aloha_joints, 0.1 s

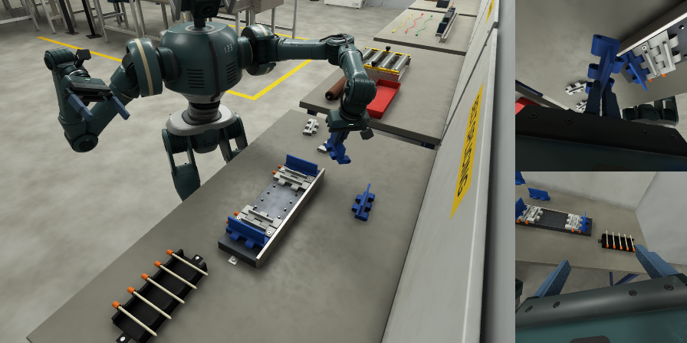R joints -5 45 71 143 -81 100 -26, 295 -360 307, 81 34 -47, 55 -72 42, 110. L joints 103 33 -105 67 -72 106 14, 511 257 173, -32 11 -94, -33 -94 0, 5. Torso joints 399. Base. Camera 1125 -355 707, -69 37 -62, 46 89 1
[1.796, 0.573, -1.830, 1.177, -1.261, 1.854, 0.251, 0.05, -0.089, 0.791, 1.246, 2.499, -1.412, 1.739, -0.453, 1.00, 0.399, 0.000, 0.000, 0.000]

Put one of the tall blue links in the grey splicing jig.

[1.800, 0.520, -1.837, 1.163, -1.181, 1.820, 0.457, 0.00, -0.088, 0.791, 1.246, 2.498, -1.411, 1.739, -0.453, 1.00, 0.399, 0.000, 0.000, 0.000]
